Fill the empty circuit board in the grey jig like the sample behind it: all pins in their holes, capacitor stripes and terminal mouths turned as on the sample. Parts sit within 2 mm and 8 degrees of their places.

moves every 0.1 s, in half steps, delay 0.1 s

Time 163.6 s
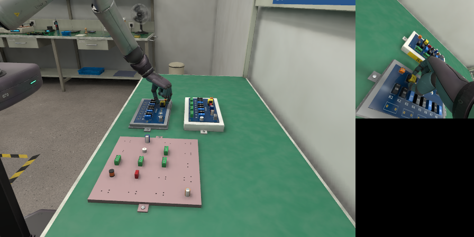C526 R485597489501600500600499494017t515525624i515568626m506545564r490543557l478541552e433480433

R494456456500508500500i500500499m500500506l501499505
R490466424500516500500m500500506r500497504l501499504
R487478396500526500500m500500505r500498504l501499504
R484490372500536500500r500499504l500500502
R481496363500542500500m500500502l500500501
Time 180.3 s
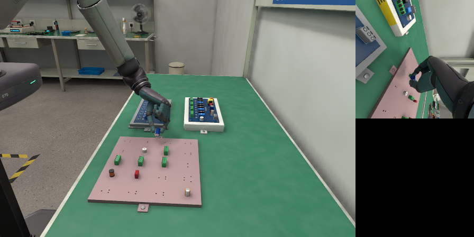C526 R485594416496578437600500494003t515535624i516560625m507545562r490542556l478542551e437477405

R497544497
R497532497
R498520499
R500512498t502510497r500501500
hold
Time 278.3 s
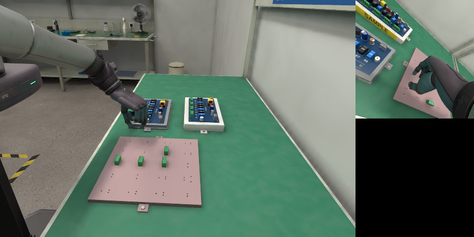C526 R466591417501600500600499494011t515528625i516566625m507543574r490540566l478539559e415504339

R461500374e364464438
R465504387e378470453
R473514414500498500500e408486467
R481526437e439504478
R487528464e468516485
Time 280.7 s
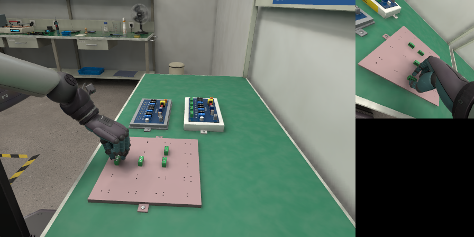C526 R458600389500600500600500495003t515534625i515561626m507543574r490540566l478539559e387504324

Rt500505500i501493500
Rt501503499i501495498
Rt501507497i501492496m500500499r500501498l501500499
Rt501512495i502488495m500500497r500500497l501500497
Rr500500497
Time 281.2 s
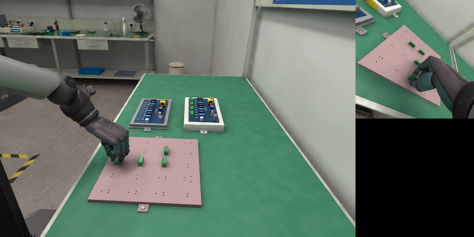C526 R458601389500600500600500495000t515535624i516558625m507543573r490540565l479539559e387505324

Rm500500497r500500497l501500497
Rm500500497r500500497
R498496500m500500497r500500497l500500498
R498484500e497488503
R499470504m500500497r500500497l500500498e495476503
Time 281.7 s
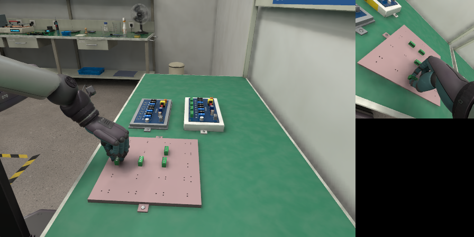C526 R458601389500600500600500495000t515536624i516558625m507544568r490540560l479539555e387505324

R500452518e502462510
R501442539t502511497m500500497r500501498l500501498e521458520
R503448573e556474528
R505464606m500501498r499501499l500501499e594498539
R505482632500502500500e628524553
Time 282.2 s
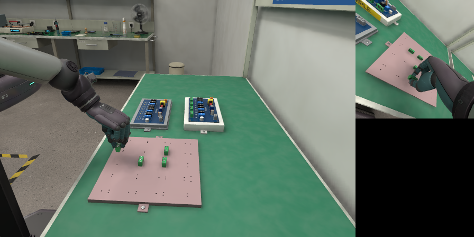C526 R458592395501600500600499495000t515536624i516558625m507544565r491541558l479540552e389499326

R506492645m500501498r500501499l500501499e644536570
R508496650e651540589
R508498652e646540603
R506498653r499501499e638538619
R506498653e627538632
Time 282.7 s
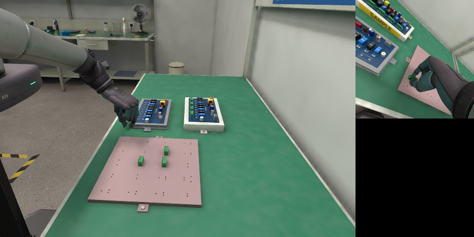C526 R460590424501600500600499494000t515536624i516558625m507545563r490542557l478541551e416505340

R506498651e612534633
R506500645500502498500e597532639
R505506631e579530629
R502514611e560528611
R502524576e539530575
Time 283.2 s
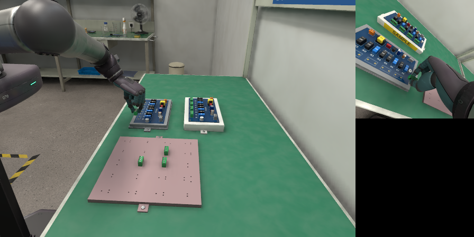C526 R462591452501600499600499493000t515536624i516558625m507545563r490542556l478542551e438512366

R500532541
R499532515
R499524502
R498516500
hold
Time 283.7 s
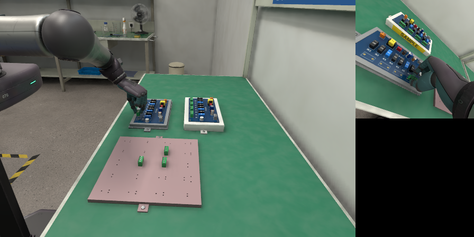C526 R462596460501600499600499493000t515536624i516558625m507545563r490542556l478542551e444516376

hold
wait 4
R499500496
hold
hold
R497498497
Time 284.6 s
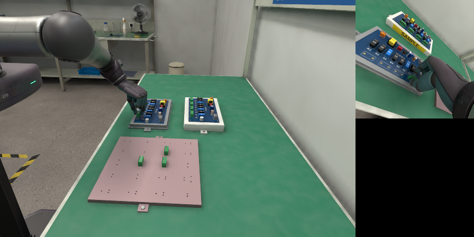C526 R462597460501600499600499493000t515536624i516558625m507545563r490542556l478542551e444517376

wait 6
R500500498
R500502498
R500504498
R500506498
R500506498
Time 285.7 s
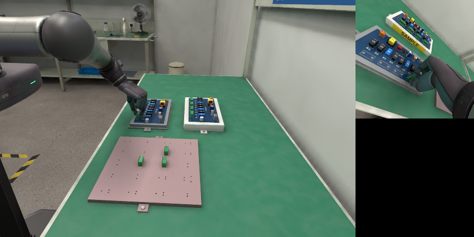C526 R462598459501600499600499493000t515536624i516558625m507545563r490542556l478542551e444517376

R498506499
R498504499
hold
hold
hold
R498502499t502514495i502486495r500501500
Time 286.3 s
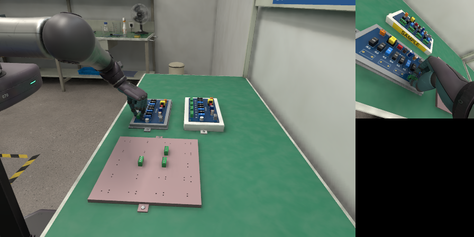C526 R462599459501600499600499493000t515536624i516558625m507545563r490542556l478542551e444518376

R498508499t503521492i504480492m500500501
R498510500t503522491i504478491
R498510500i502478490
Ri500478490m500500499
hold
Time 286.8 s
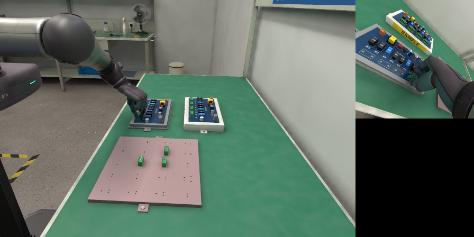C526 R462600459502600500600498492000t515537624i518557626m507545563r490543556l478542551e444518376

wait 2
R497504497t504517494i503484494
R497500497t501506498i501494498
R497498497t500499500i500501500
R498496499t500497500i500503500
R498486499t500495500i499505500
R499472496t500493500i499507500m500499505r500498503l500499501e496492491
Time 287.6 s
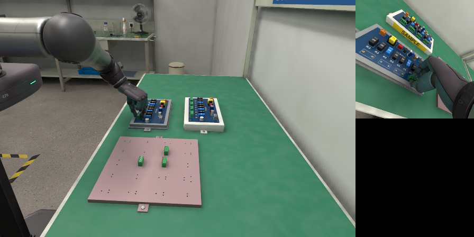C526 R462600460501600500600499493003t514534624i516560625m507545562r490543556l478542551e444518377

R500456484m500499504r500497504l501498505
R504446464t501497500i500503500m499499507r500498506l500499504
R510456430m499500504l500499503
R515472400l500500502e447466400
R519488374500498502500m500500502r500500502e427472378
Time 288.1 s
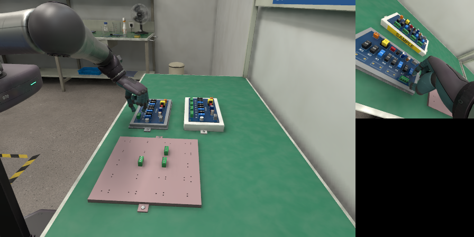C526 R464591451501600499600499493012t515528624i515567626m506544570r490540563l478540556e439512367

R522494361m500500502r500500502l501500502e413474371
R521498357m500500502r500500502e402472376
R521498355m500500502r500500502l500500502e394470386
R521498355m500500502e388470395
R523498355m500500502l500500501e385470406
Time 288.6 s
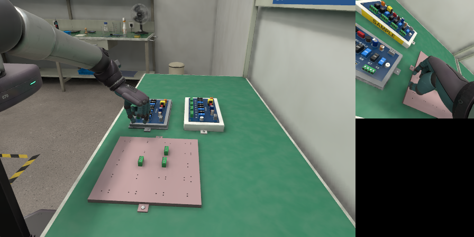C526 R468591426501600500600499494012t515528624i515567626m506543572r490540565l478539559e425507347

R521500355m500500502e386470420
R521500357500498500500e389470434
R520500368e401472448
R519502382e416478461
R513514408e442492473
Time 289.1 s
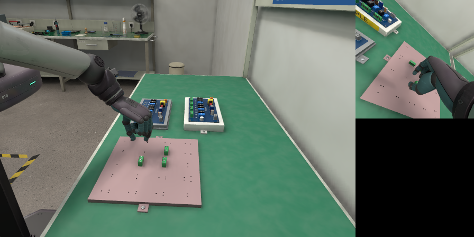C526 R473591398500600500600500495012t515528624i515567626m506543574r490540566l478539559e403501331

R511524434e465506482
R505528462500500500500e483516488
R502526481e497520495
R499518494e501516498
R498510499e499512496
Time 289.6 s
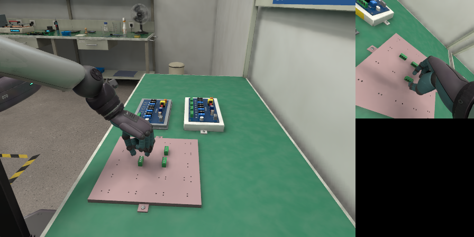C526 R475596387500600500600500495012t515528624i515567626m506543574r490540566l478539559e395503327

hold
R498502500
hold
hold
hold
hold
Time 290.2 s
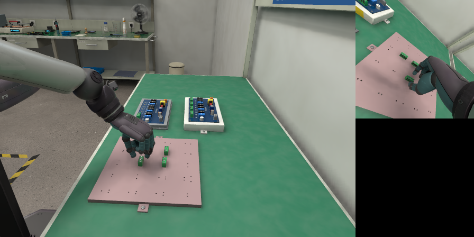C526 R475597387500600500600500495012t515528624i515567626m506543574r490540566l478539559e395504327

hold
R499500502
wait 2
R499512502t500504501i500495500
R499524502
R499526502t500504500i500494500
R499518502t500506500i500494500
Ri501494500
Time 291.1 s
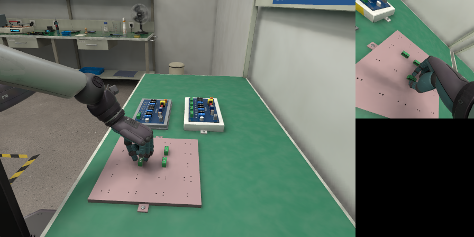C526 R475600388500600500600500494005t515532625i516561626m506543574r490540566l478539559e396506327

Rt500505500i501494500
Rt500503499i500496499
Rt501507497i501492497m500500498r500500499l501500499
Rt501511496i502488495m500500497r500500497l501500497
R498500500t501512496m500500497
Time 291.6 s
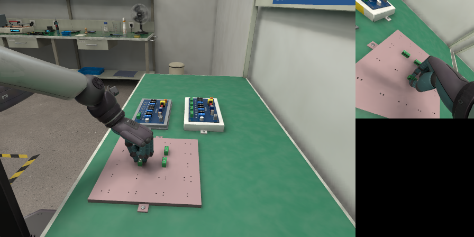C526 R475601388500600500600500495001t515535624i516558626m506543573r490540565l479539559e396507327

Rm500500497r500500497l501500497
Rm500500497r500500497
R498496500m500500497l500500498
R498486500t501511497m500500497r500500497l500500498
R497470505e497478503
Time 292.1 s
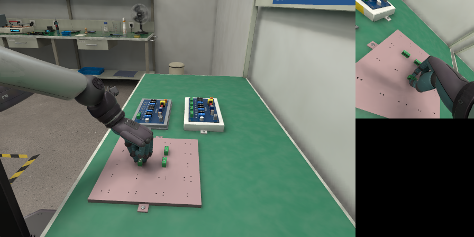C526 R475601388500600500600500495000t515535624i516557626m506544569r490540561l479540554e396507327

R496452517m500500497r500501497l500501498e500466508
R493440539e510460514
R489448575t501511496m500500497l500501498e537474524
R485462607e564492536
R481480632m500501498r500501499l500501499e592512550
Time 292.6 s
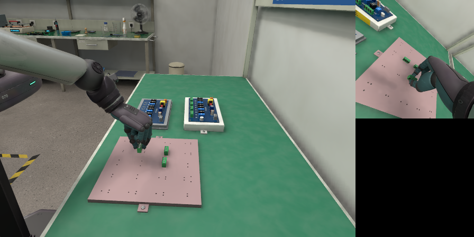C526 R474592395500600500600500495000t515535624i516557626m506544565r490541557l478541552e397501329

R479490645500502500500e608522562
R477496652e617528577
R477498652r500501499e619530591
R477498652e615530602
R477498652e610530615
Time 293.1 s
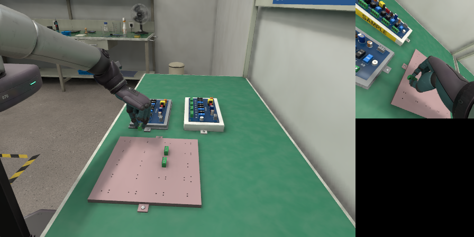C526 R470590423500600500600500494001t515535624i516557625m507545563r490542556l478542551e418505341

R477498654e605530627
R475498652e595528638
R476498650e583528640
R477500645e571528639
R479506633e556530630
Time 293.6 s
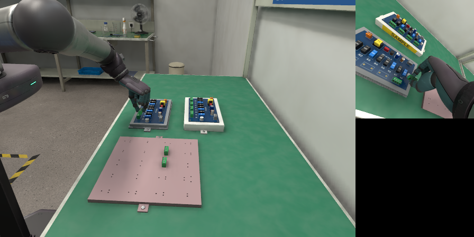C526 R466590453500600500600500494001t515535624i516557625m507545563r490542556l478542551e438510365

R482512611
R485524576501502498500
R491532541
R496532515
R499526502
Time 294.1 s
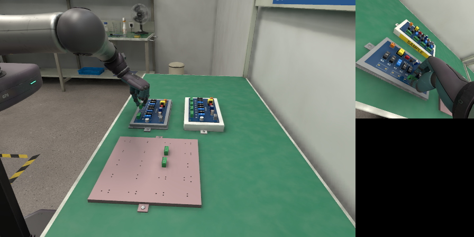C526 R463594471501600500600499493001t515535624i516557625m507545563r490542556l478542551e446516386

hold
R498508499
R498504499
hold
hold
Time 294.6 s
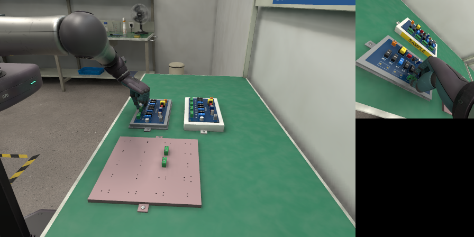C526 R463597472501600500600499493001t515535624i516557625m507545563r490542556l478542551e447517388

hold
hold
hold
hold
R499498496
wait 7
R495500497
R495502497
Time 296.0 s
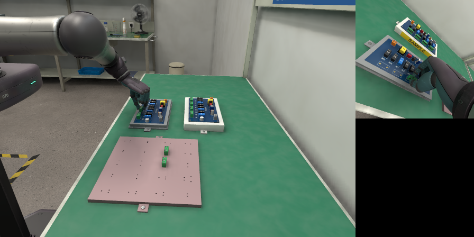C526 R463597471501600500600499493001t515535624i516557625m507545563r490542556l478542551e447518387

R495504497
R498504499
R498506499
R498506499
hold
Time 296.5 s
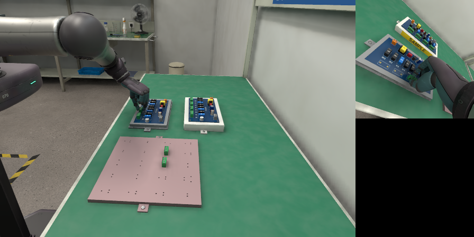C526 R463598471501600500600499493001t515535624i516557625m507545563r490542556l478542551e447518387

hold
R500500498t502511497m500500499r499501500
hold
hold
R498502499t502517494i503483493m500500501
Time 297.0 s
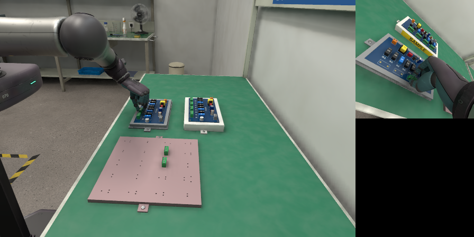C526 R463599471501600500600499493001t516535624i516557625m507545563r490543556l478542551e447518388

R498506499t503521492i504479491
R498510499t503522491i504478490
R498510499m500500499
hold
hold
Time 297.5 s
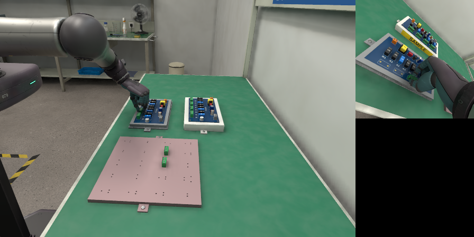C526 R463600471501600500600499493000t516536624i517557625m507545562r490543556l478542551e447519388

hold
R498504499t501511497i501488496e500508498
R498498499t500501500i500500501e499506496
Rt500498500i500502500
R498494499t500496500i500504500
R498482499t500493500i499507499m500500502r500499502l500499501
R499468496t500493500i499507499m500499505r500500504l501497503
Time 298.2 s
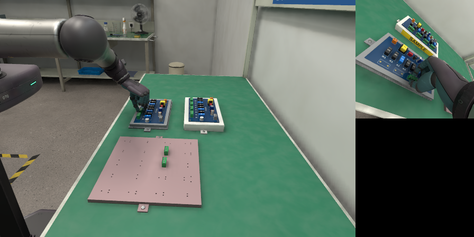C526 R463600471501600500600499493004t516533624i517559626m507545562r490543556l478542551e447519387

R504454483t499497500i498504500m500499509r500499504l501498505
R511448462m500499508r501497504l501499503
R523458426r500498504l500500502e474468420
R532474395r500499505l500500502e461474390
R541488373m500500502e449478372
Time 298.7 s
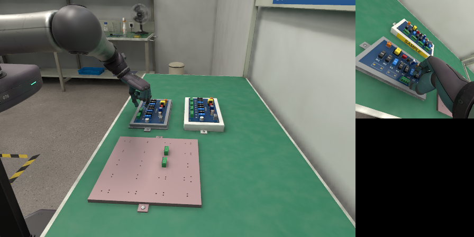C526 R465592466501600500600499493011t515528624i515566626m507543572r490540562l479539555e445514382

R543496362500498502500l501500502e436478369
R544500358e426478374
R545500355l500500502e417478378
R545498353l500500502e414478391
R545498353e410478398
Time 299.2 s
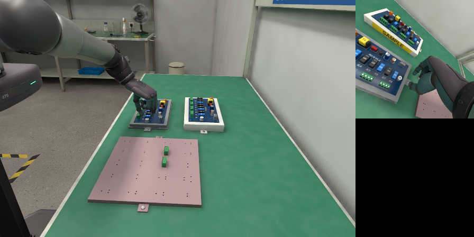C526 R474591440500600501600500493011t515528624i515566626m507543574r490540566l479539558e433509357

R545498353e410478411
R545498355e414482424
R545498355e416480434
R546498357498498500500e423482445
R544500366e431482455
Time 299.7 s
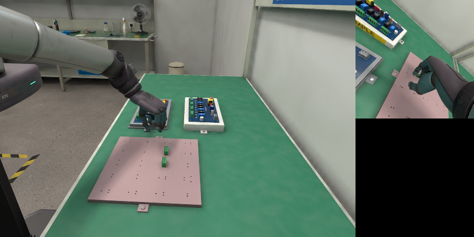C526 R483591412500600501600500494011t515528624i515566626m507543574r490540566l478539560e415505339

R539502380e444490466
R530512404
R522522429
R512528458
R505526480
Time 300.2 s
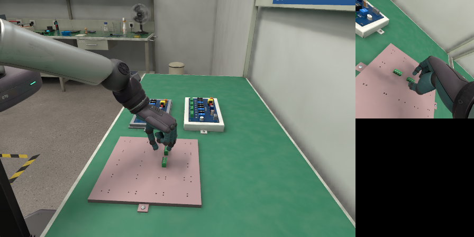C526 R491592389499600500600501495011t515528624i515566626m507543574r490540566l478539560e405503332

R501520494
R498512499
R498506500
hold
hold
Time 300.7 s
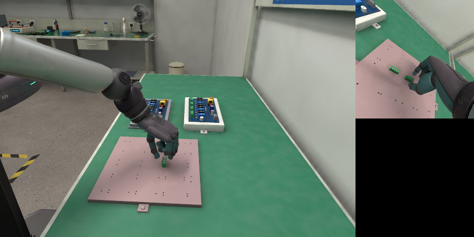C526 R491596386499600500600500495011t515528624i515566626m507543574r490540566l478539560e405506331

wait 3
R499498502
hold
hold
R499512504t500504500i500494500
R499524504
R499526504t500504500i501493500e505530497
R499520502t500504500i501493500e503524497
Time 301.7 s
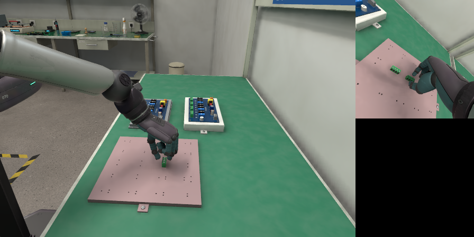C526 R492599387500600500600500494005t515531624i515561626m507543574r490540566l478539560e406508332

Rt500504500i501494500e499516496
Rt500504500i500497499
Rt500502499i501494498
Rt501506498i502489496m500500498r500500498l501500498
R498500500t501510496i502486495m500500497r500500497
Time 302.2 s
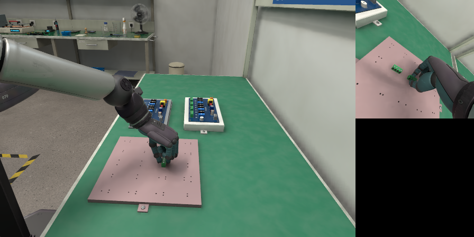C526 R492600387500600500600500494001t515534625i516558626m507543574r490540566l478539560e406510331

Rm500500497l501500497
Rm500500497r500500497l501500497
Rm500500497r500500497
R498496500m500500497r500500497l500500498
R496486501m500500497r500500497l500500498
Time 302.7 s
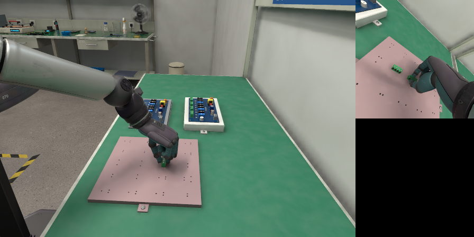C526 R492601387500600500600500494001t515534624i516557626m507543569r490540562l479539556e406510331

R497472503
R493454514m500500497r500501497l500501498
R489442531
R482446562e516470517
R473460593m500501498r500501499l500501499e532486523
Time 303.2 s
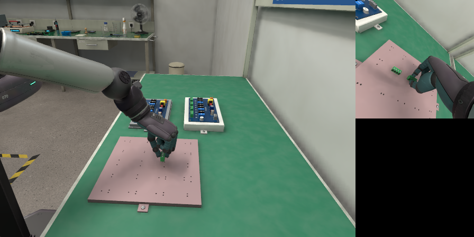C526 R491594389500600500600500494001t515534624i516556626m507544565r490541557l479540552e406504333

R465476620e551502533
R462488633500502498500e566510544
R459494637m500501499r499501499l500501499e578514559
R458498640e581516565
R458498640e584516574
